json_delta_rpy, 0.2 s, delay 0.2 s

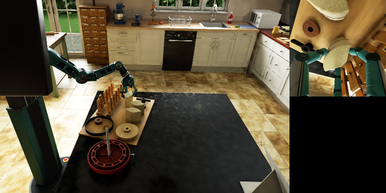R 536 317 107, 0 0 -100, -100 -6 0, 65, tips 0 -41 153, 37 21 152, -35 20 153. Base. Camera 977 -1010 952, -19 83 -53, 97 24 2

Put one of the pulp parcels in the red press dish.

{"arm": {"position": {"x": 1.1, "y": 0.4, "z": 0.2}, "grip": 0.31}}
